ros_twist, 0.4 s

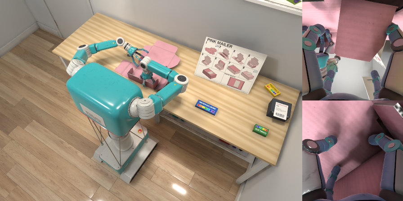R 381 -35 15, -1 0 -100, -100 -8 1, 75, tips 0 -44 123, 44 0 123, 0 44 123, -45 0 123. L 504 101 82, 7 -89 -46, 70 37 -61, 122, tips 0 70 122, 66 0 123, 0 -66 123, -66 0 123. Base. Camera -380 -684 1322, 41 34 -84, 58 -82 -5

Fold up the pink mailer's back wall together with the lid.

right_twist: {linear: {x: 0.000, y: 0.000, z: 0.000}, angular: {x: 0.00, y: 0.00, z: 0.00}}
right_gripper: {position: 0.074}
right_thumb: {thumb_x: 0.000, thumb_y: 0.000, thumb_z: 0.000}
right_index: {index_x: 0.000, index_y: 0.000, index_z: 0.000}
right_middle: {middle_x: 0.000, middle_y: -0.002, middle_z: -0.003}
right_ring: {ring_x: 0.000, ring_y: 0.000, ring_z: 0.000}
left_twist: {linear: {x: -0.056, y: 0.009, z: 0.052}, angular: {x: -0.36, y: 0.02, z: 0.02}}
left_gripper: {position: 0.102}
left_thumb: {thumb_x: 0.000, thumb_y: -0.007, thumb_z: 0.003}
left_index: {index_x: 0.000, index_y: 0.000, index_z: 0.000}
left_middle: {middle_x: 0.000, middle_y: 0.000, middle_z: 0.000}
left_ring: {ring_x: 0.000, ring_y: 0.000, ring_z: 0.000}
cmd_vel: {linear: {x: 0.000, y: 0.000}, angular: {z: 0.000}}
